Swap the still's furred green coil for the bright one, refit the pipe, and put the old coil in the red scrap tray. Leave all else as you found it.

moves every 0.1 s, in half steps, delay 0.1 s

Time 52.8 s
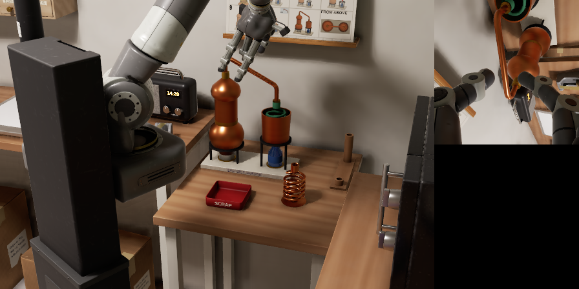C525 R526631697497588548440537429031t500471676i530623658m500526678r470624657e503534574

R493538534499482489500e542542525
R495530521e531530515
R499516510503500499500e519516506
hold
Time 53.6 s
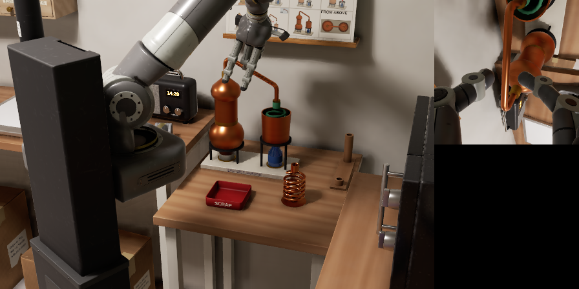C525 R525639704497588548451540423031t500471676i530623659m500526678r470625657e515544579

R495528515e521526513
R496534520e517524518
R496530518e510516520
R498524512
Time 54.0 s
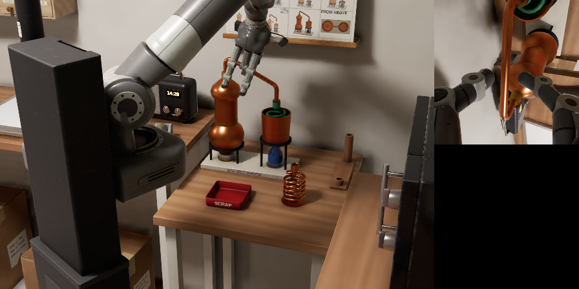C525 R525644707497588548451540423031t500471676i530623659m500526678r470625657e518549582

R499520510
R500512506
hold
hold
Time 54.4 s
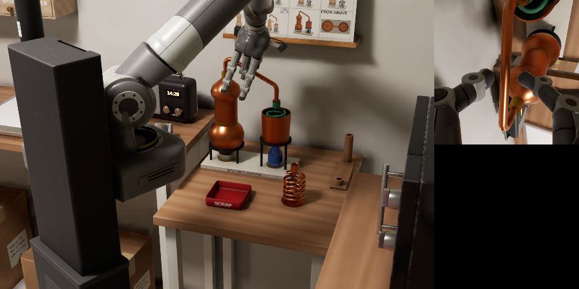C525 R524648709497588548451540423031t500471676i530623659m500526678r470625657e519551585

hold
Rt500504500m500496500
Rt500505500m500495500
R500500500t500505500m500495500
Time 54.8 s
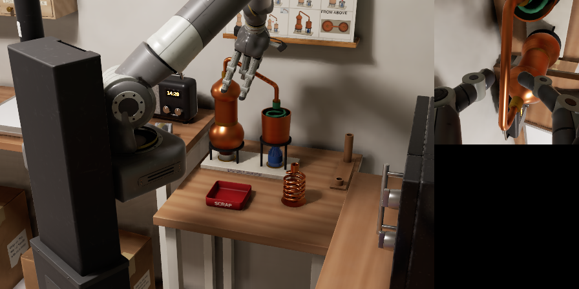C525 R524648709497588548451540423028t500473676i530623659m500524678r470625657e519551585

Rt500505500m500495500
Rt500505500m500495500
Rt500505500m500495500
Rt500505500m500495500
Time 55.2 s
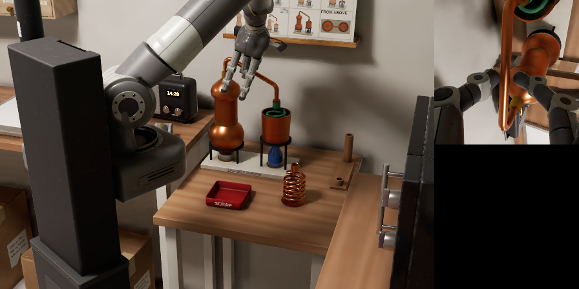C525 R524648709497588548451540423016t500479676i530623659m500518678r470625657e519551585

Rt500505500m500495500
Rt500499500m500495500
Rt500503499i500501499m500494498r500499501
Rt500511495i500498502m500484492r500494505
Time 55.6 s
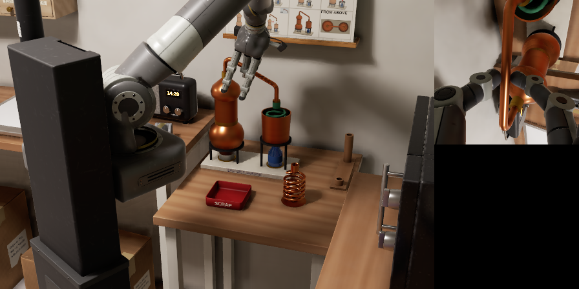C525 R524648709497588548451540423011t500480676i530623659m500515679r470625657e519551585

Rt500519492i500494505m500475487r500493506
R500498500t500520491i500491507m500474486r500492506
R500488500i500491507m500474487r500492506
R500476500i500494504r500492506
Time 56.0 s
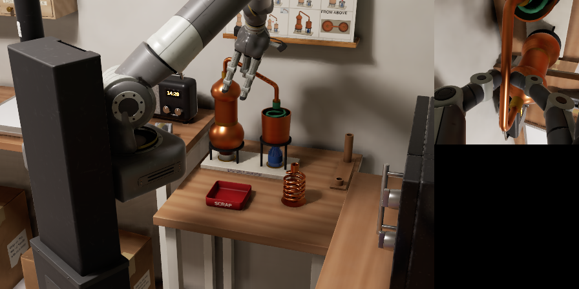C525 R524648709497588548451540423008t500482675i530613666m500513678r470617663e519551585

R500466500t500518492i500497502m500473486r500492505
R505462497r500492505
R526466492500504500500r500492505
R551478485500510500500r500492505
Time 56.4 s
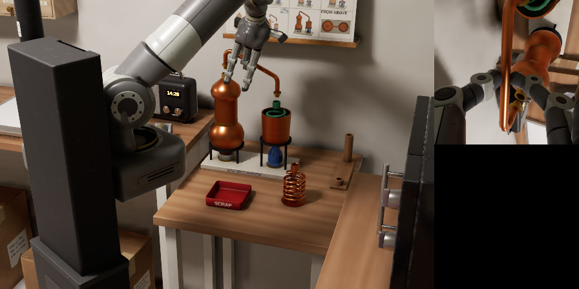C525 R525640709498588548451541423007t500482675i530606672m500513678r470607670e517549583

R576498481500514500500r500492505
R590516477500516500500i500502499r500492504
R597522474500518500500
R597524474500520500500
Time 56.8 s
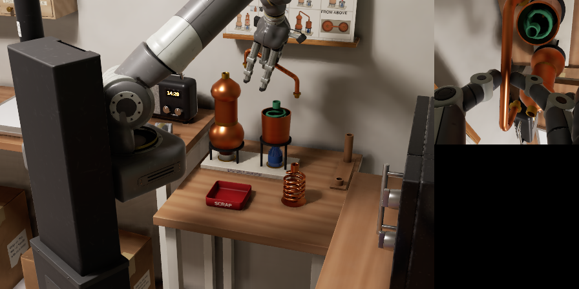C525 R543641705503588548443540429007t500482675i530606671m500513678r470598675e519550580

R597526475500524500500
R594530477500530500500
R583532479501534498500
R569532483501536498500
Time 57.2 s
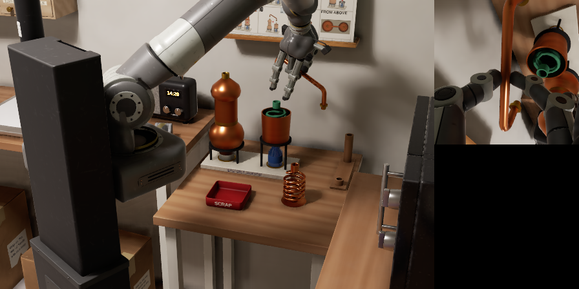C525 R564647699512588546429540442007t500482675i530608671m500513678r470596676e523554579

R554532489501536498500
R547532491501538498500
R539532492501538498500
R534530494499538497500
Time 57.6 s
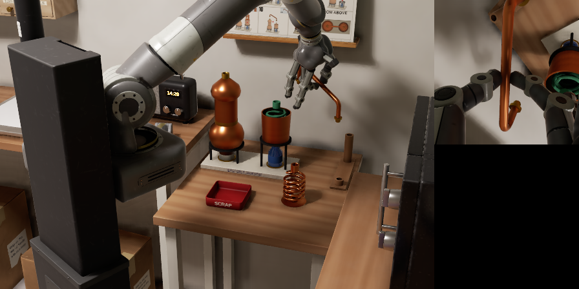C525 R577655696524588541416540464007t500482675i530608671m500513678r470596676e522554584

R531530496498538499500
R528530497500536500500
R525532496501536498500
R524530497499538497500
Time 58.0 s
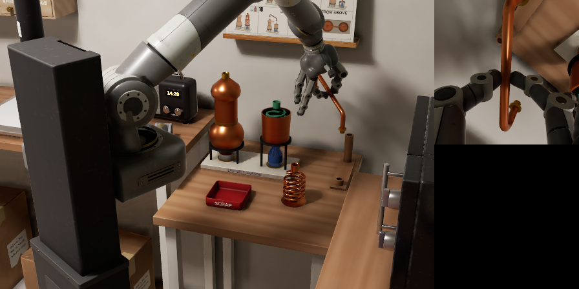C525 R584662695534588533409540488007t500482675i530608671m500513678r470596676e519555594

R522528499499538497500
R522530499500538500500
R522532497500536500500
R524536497499536497500
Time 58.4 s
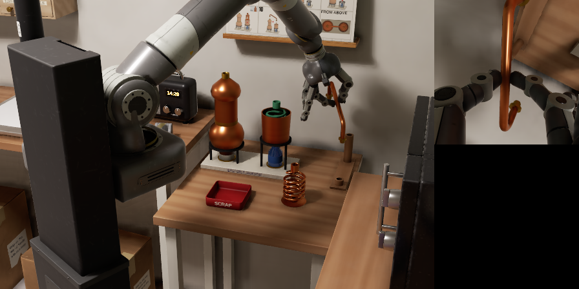C525 R589669694542588522409540515007t500482675i530608671m500513678r470596676e516559604

R523542499499536497500
R523548499500536500500e502552543
R522560497500534500500e508560540
R520572496500530500500
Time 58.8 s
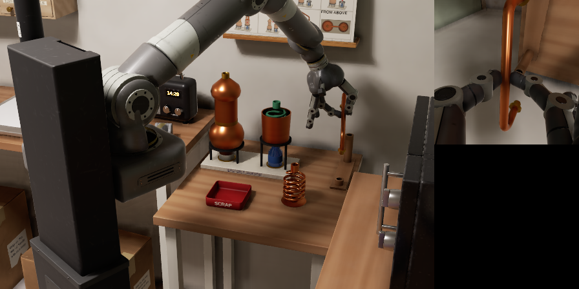C525 R595679693546588509417540539007t500482675i530608671m500513678r470596676e515568614

R513570500499520497500
R504560499499510497500
R500542500
R501526498
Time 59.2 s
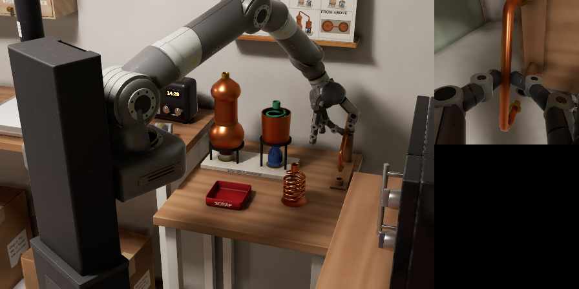C525 R597694693548588502423541549007t500482675i530608671m500513678r470596676e516580621

R500512500
hold
hold
hold
R499500497502500501500
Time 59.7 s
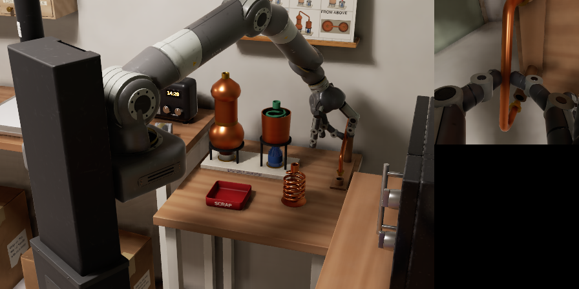C525 R597696693548588502423541549007t500482675i530608671m500513678r470596676e516583622

R497504495
R498506493502498501500
R499508496
R499510497
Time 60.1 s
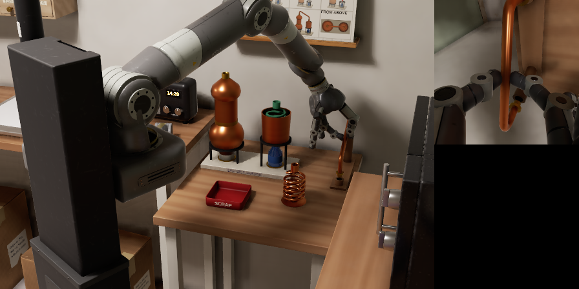C525 R597697692548588504423540549007t500482675i530608671m500513678r470596676e517582621

R498508499
R500506500
R500504500
R501506498
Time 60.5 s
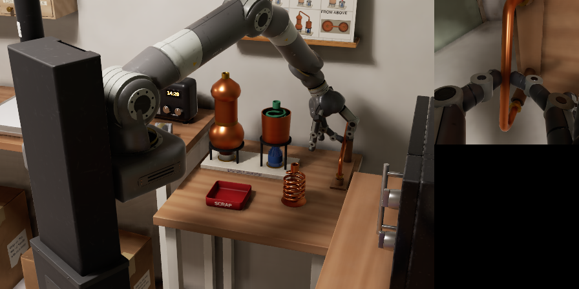C525 R597699692548588504422540549007t500482675i530608671m500513678r470596676e517583622

R500506500
R500506500
R500506500
R500506500
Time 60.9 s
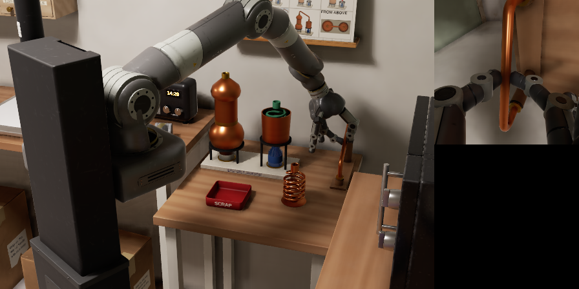C525 R597701692548588504422540549007t500482675i530608671m500513678r470596676e517584622

R500506500
hold
hold
Rt500517493m500476488r500499500
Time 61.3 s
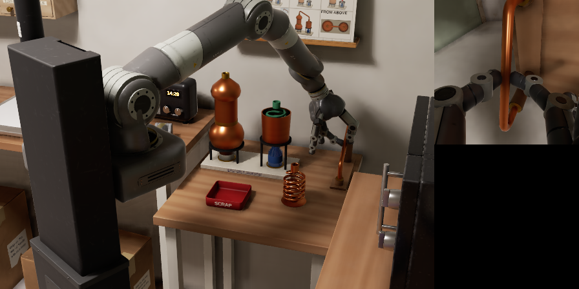C525 R597702692548588504422540549007t500482675i530608671m500513678r470595676e517585622

Rt500508497m500489495
R498498499t500499500m500500501r500501500
R498496499t500498500m500501500r500501500
R500486500t500497500m500502500
R500474500t500496500m500503499
R500458500t500490500i500506496m500511499r500510494
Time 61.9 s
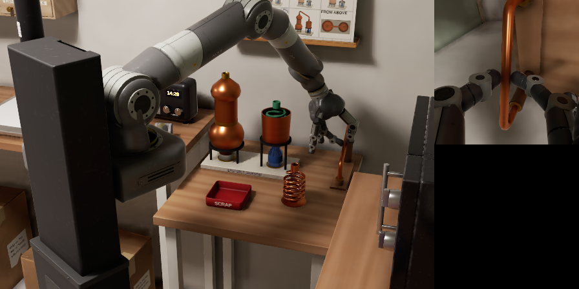C525 R597701692548588504422540549012t500480675i530608671m500516678r470596676e517584622

R500444500t500487500i500511491m500515500r500517490
R498428499501500503500i500512491r500517490
R494416500501496503500i500511491r500515490
R483412501504486506500i500507494r500512491
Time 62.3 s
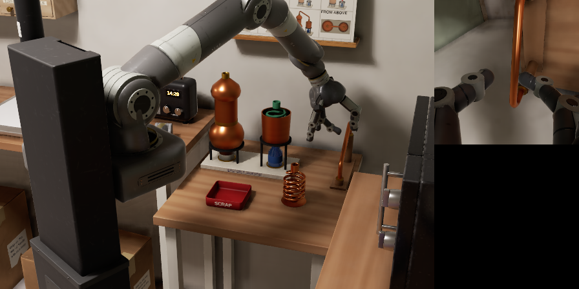C525 R596689692547588505422539549036t500469676i530616664m500529678r470611668e516576619

R472416503507476511500i500504496r500510492
R468436502506472513500i500504496
R465460505508470515500
R463478509509468516500i500503497
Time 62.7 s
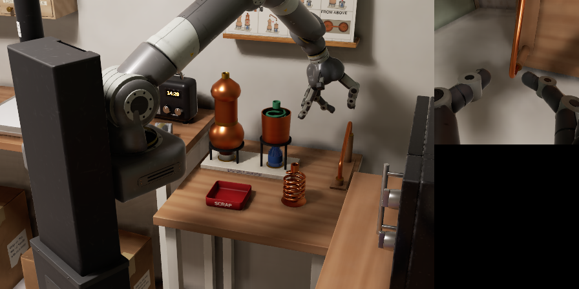C525 R591671692540590515413533537041t500466676i530620661m500531678r470623658e516563609

R464484507510466514500
R463488504510466514500
R462494506509468516500i500503497
R460496508509468516500i500503497
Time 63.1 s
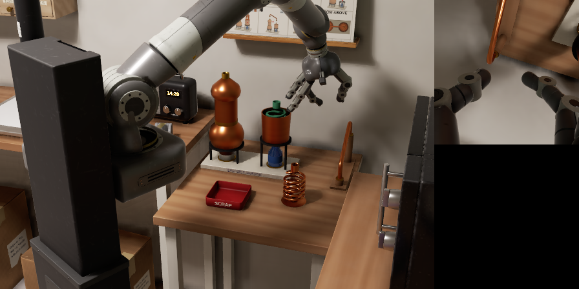C525 R582667694526592530404522516042t500466676i530619662m500531678r470624657e521560597

R454496510509468516500i500503497
R448492510509466516500i500503497
R441492512510466514500i500503497e533528458
R430490514510468514500
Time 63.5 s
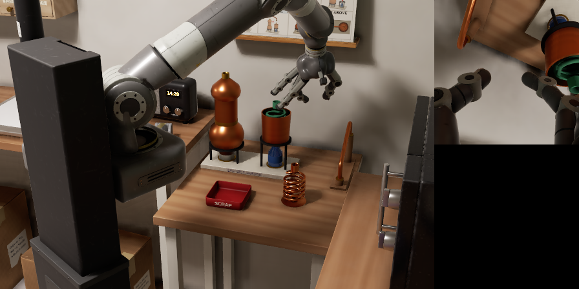C525 R572665697507592539401511493042t500466676i530617664m500531678r470624657e527563588

R418490517509472516500i500505496
R416490518508476513500i500506495
R423494516506482508500
R439508511504486506500i500505496
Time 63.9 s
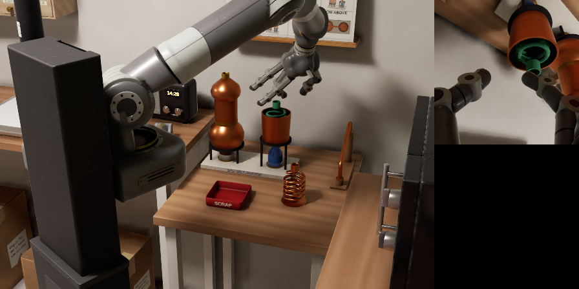C525 R554663700490589545404503472042t500466676i530618663m500531678r470624657e531566582

R454524510503490505500i500505496
R475538506i500505496
R489542503501498503500i500503497
R496536499
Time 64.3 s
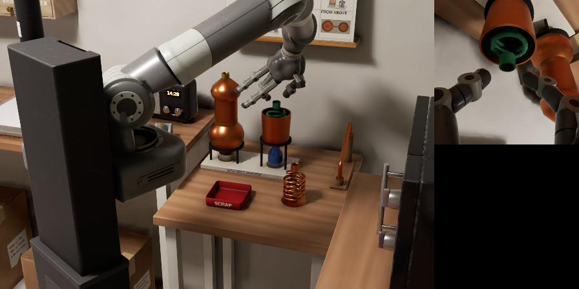C525 R544667703484587546406501465042t500466676i530623659m500531678r470624657e532569583

R501528498
R500516500
hold
hold
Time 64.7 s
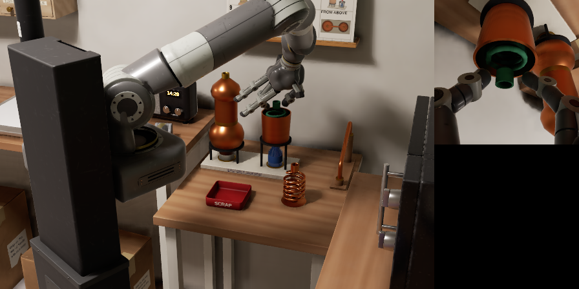C525 R544674703483587546406500465042t500466676i530624657m500531678r470624657e534572584

hold
Rt500504500m500495500
hold
Rt500504500m500495500
Rt500504500m500495500
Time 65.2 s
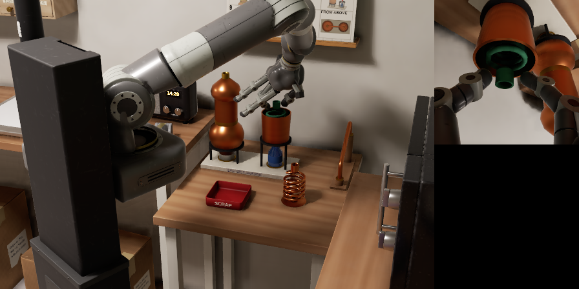C525 R544674703483587546406500465036t500469676i530624657m500528678r470624657e534572584

Rt500504500m500495500
Rt500504500m500495500
Rt500504500m500495500
Rt500504500m500495500
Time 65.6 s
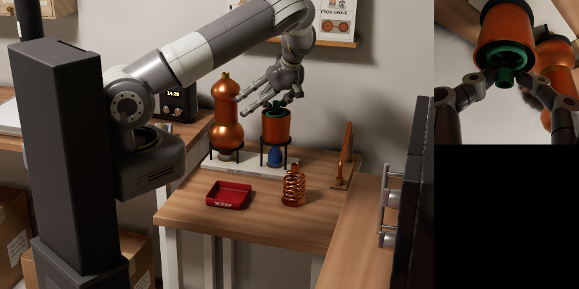C525 R544674703483587546406500465026t500473675i530624657m500522678r470624657e534572584

Rt500499500m500495500
Rt500501500m500497499
Rt500508497i500495504m500489495r500496504
Rt500514495i500493506m500481492r500493506
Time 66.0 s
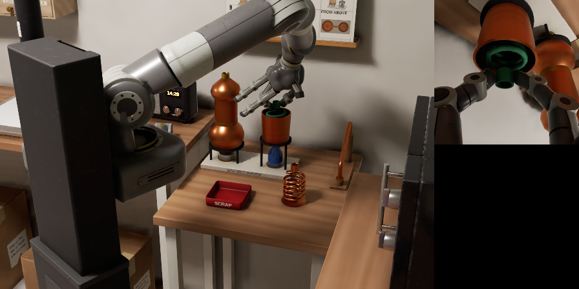C525 R544674703483587546406500465022t500473676i530624657m500519678r470624657e534572584

R500492500t500516494i500492506m500479491r500493506
R500480500t500515495i500492506r500492506
R500464500i500492506r500492506
R501450498i500492505r500492506
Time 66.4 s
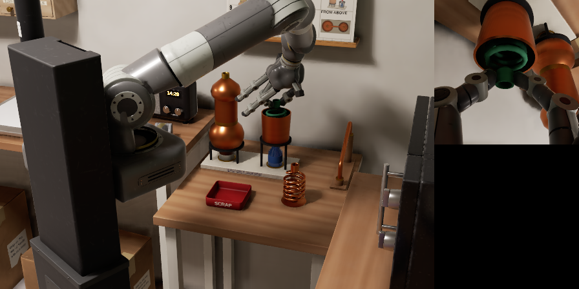C525 R543672703483587546406500465018t500476675i530616664m500517677r470617664e533571583

R501438498i500492505r500492505
R500424500i500492505r500492505
R498412499i500492505
R496404494i500492505r500494503
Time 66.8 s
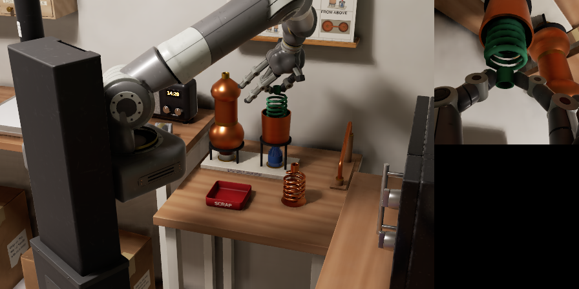C525 R544659703483587546406500465018t500476675i530606670m500517677r470606671e530565581

R481422475500502500500i500492504
R461460447500508500500r500496502
R446496427499510502500i500496502r500495502
R440516421499510502500
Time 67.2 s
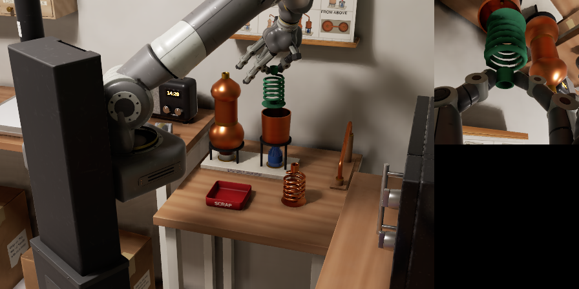C525 R539643697485587547405501468018t500476675i530597675m500517677r470601674e524553573

R441530423499510502500
R443538426500510500500i500499500r500497501
R446544427500510500500
R448550428499510502500
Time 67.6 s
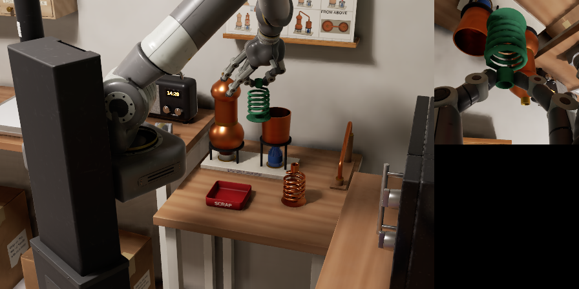C525 R526649680489587548403501476018t500476675i530595676m500517677r470596676e516543561

R449556432497510501500
R452562435497508501500
R453566438500508500500
R457568439500508500500
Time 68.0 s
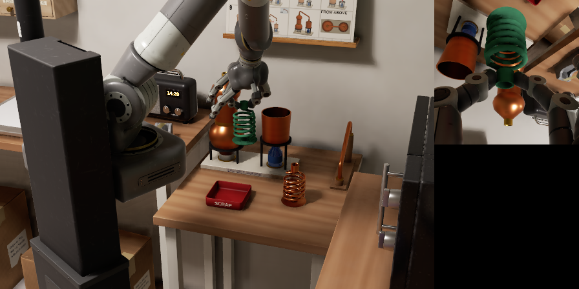C525 R515661665492587549401500484018t500476675i530595676m500517677r470594676e509537557

R459572446499506502500
R466576457497506501500
R477574469498504499500
R485566480
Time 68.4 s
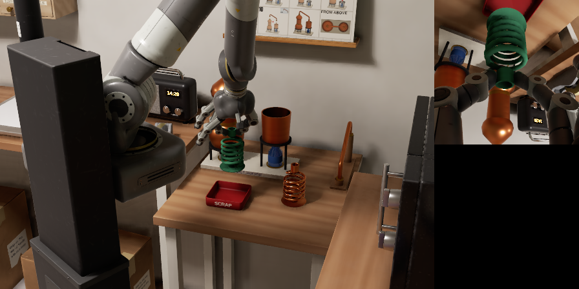C525 R506678653494587549401500489018t500476675i530595676m500517677r470594676e507536564

R491554489498502499500
R497540495
R499524497
hold
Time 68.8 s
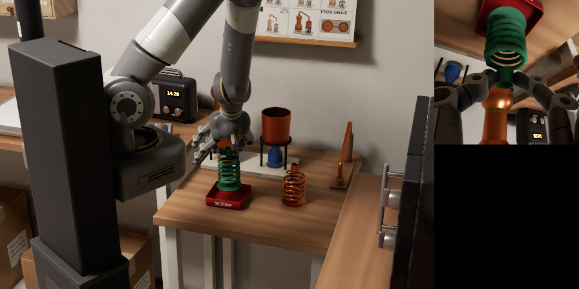C525 R504690651495587549400500491018t500476675i530595676m500517677r470594676e510540576

hold
hold
hold
R502514501
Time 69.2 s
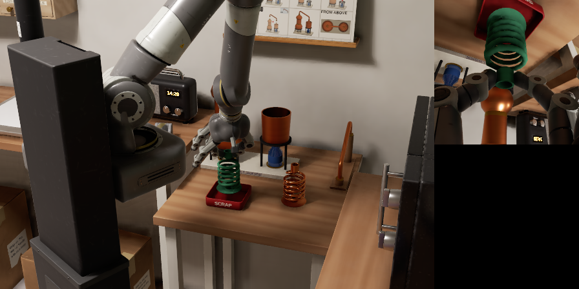C525 R504691650495587549400500491018t500476675i530595676m500517677r470594676e510540578

R502528501
R499534502e521526526
R497532501e520526523
R498526499e512520521
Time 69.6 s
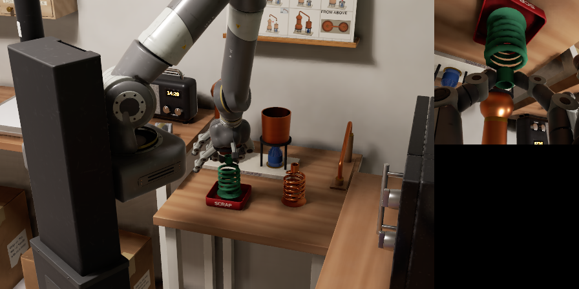C525 R504696651495587549400500490018t500476675i530595676m500517677r470594676e513544582

R500518500e507514517
R500514500e506512513
R500510500e505510510
R501506498e503506505
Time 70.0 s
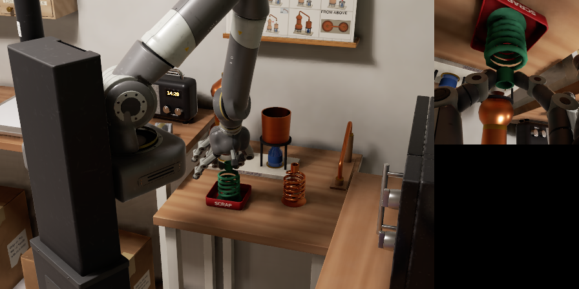C525 R504701651495587549400500490018t500476675i530595676m500517677r470594676e516548585

Re499502502
R498502499
hold
Rt500511496m500485494
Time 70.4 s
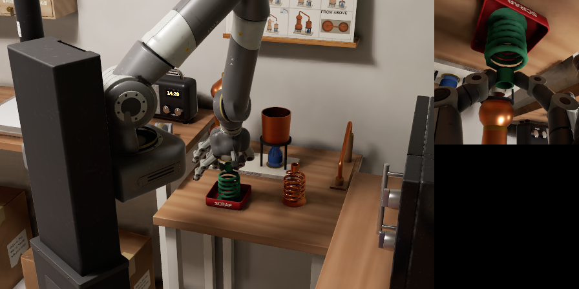C525 R504702651496587549400500491018t500476675i530595676m500517677r470594676e516548586

Rt500504499m500495499
R498500499t500499500m500501500
R498498499t500498500m500502500
R500496500t500497500m500503500
R500488500t500496500m500504500
R500476500t500490500i500514493m500511500r500514493
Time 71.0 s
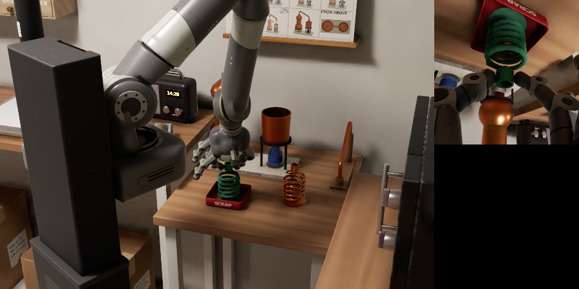C525 R504701651495587549400500491024t500473675i530595676m500520677r470594676e516548586

R503460499502502501500t500493500i500520489r500517491
R507450498500506500500t500496500i500522486r500520488
R524452497500514500500i500516489r500518488
R539462496500524500500i500511491
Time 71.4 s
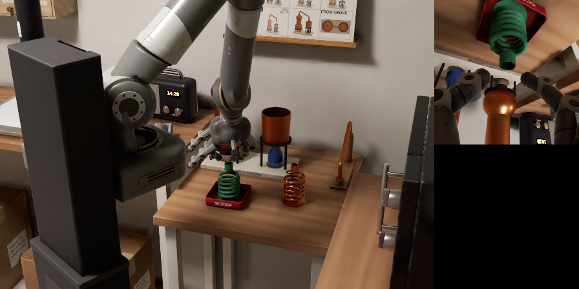C525 R505692650497587549400500494041t500466676i530615664m500530677r470613666e511541580

R551480494499532502500m500501500r500508493
R554496495499534502500i500503497
R554502495498536499500i500502498
R554502495498536499500r500502499
